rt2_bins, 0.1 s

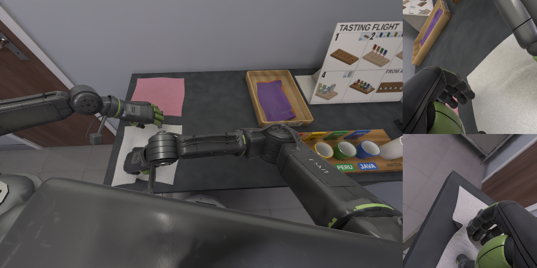R 202 230 15, 6 1 -100, -10 100 0, 29, tips 16 29 123, 21 72 125, 4 74 125, -13 72 122, -28 74 109. L 368 259 47, 26 3 -97, -24 97 -4, 49, tips 15 -15 124, 21 -78 125, 4 -79 125, -13 -80 121, -28 -81 109. Base. Head 10 60. Camera 87 15 538, 49 8 -87, 17 -98 0

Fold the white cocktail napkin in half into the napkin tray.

0 128 128 128 127 128 127 255 129 133 125 128 124 127 128 125 127 128 126 128 128 126 128 128 128 128 128 128 128 125 128 128 128 128 128 128 128 128 128 128 128 128 128 128 128 128 128 128 128 128
